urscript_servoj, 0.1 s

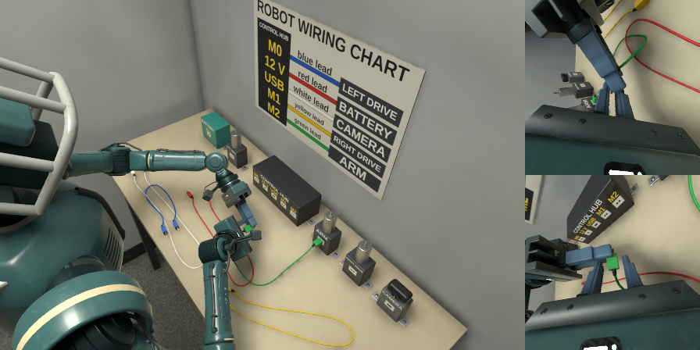R joints 22 21 -53 112 2 -59 -101, 475 6 100, 72 40 -57, 0 -82 -58, 34. L joints 46 29 -57 81 98 -58 27, 498 12 104, 0 -81 -58, -1 58 -81, 11. Torso joints 496. Base. Camera 123 -541 954, 43 57 -70, 80 -61 0
servoj([0.3796, 0.3708, -0.9335, 1.9588, 0.0362, -1.0267, -1.7556]) # right
rq_move(177) # right
servoj([0.8056, 0.5033, -0.9995, 1.4072, 1.7188, -1.0189, 0.4772]) # left
rq_move(230) # left
set_torso([0.496])
set_base([0.000, 0.000, 0.0000])

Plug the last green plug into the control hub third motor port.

servoj([0.3791, 0.3740, -0.9338, 1.9620, 0.0369, -1.0271, -1.7545]) # right
rq_move(255) # right
rq_move(255) # left
